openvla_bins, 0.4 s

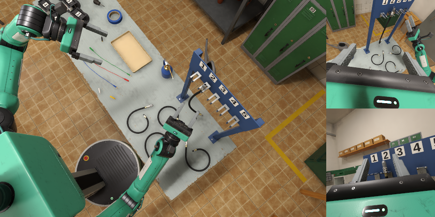R 103 4 752, 45 -81 -38, 85 51 -9, 55. L -220 -218 690, 85 23 48, -6 94 -34, 110. Camera 1288, 0 -23 -97

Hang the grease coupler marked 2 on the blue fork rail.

126 132 127 128 128 128 127 128 128 128 128 128 128 255
